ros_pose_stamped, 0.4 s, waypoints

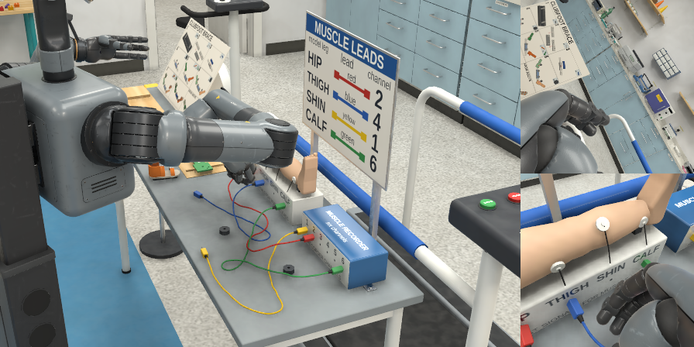R 535 20 90, 36 40 -84, 32 -90 -30, 28, tips 16 24 123, 26 69 124, 6 69 125, -13 40 67. L 441 331 390, 60 -80 -2, -78 -59 21, 96, tips 17 13 122, 29 -106 123, 6 -107 125, -18 -107 121. Base. Camera -548 -1249 941, 60 66 -46, 74 -67 0
right_pose: {position: {x: 0.5351, y: 0.0197, z: 0.0904}, orientation: {x: -0.951, y: -0.124, z: -0.214, w: 0.184}}
right_gripper: {position: 0.0284}
right_thumb: {thumb_x: 0.0164, thumb_y: 0.0244, thumb_z: 0.1233}
right_index: {index_x: 0.0256, index_y: 0.0693, index_z: 0.1243}
right_middle: {middle_x: 0.0056, middle_y: 0.0694, middle_z: 0.1246}
right_ring: {ring_x: -0.0131, ring_y: 0.0404, ring_z: 0.0669}
left_pose: {position: {x: 0.4409, y: 0.3306, z: 0.3901}, orientation: {x: 0.669, y: -0.251, z: 0.588, w: 0.379}}
left_gripper: {position: 0.0960}
left_thumb: {thumb_x: 0.0168, thumb_y: 0.0126, thumb_z: 0.1220}
left_index: {index_x: 0.0291, index_y: -0.1060, index_z: 0.1235}
left_middle: {middle_x: 0.0056, middle_y: -0.1069, middle_z: 0.1246}
left_ring: {ring_x: -0.0180, ring_y: -0.1070, ring_z: 0.1210}
base: {forward: 0.0000, left: 0.0000, turn_left: 0.000}

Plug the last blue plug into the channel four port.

right_pose: {position: {x: 0.5034, y: 0.0533, z: 0.0873}, orientation: {x: -0.896, y: -0.354, z: -0.208, w: 0.167}}
right_gripper: {position: 0.0288}
right_thumb: {thumb_x: 0.0164, thumb_y: 0.0245, thumb_z: 0.1234}
right_index: {index_x: 0.0253, index_y: 0.0694, index_z: 0.1243}
right_middle: {middle_x: 0.0056, middle_y: 0.0698, middle_z: 0.1246}
right_ring: {ring_x: -0.0132, ring_y: 0.0403, ring_z: 0.0667}
base: {forward: 0.0002, left: 0.0000, turn_left: -0.001}
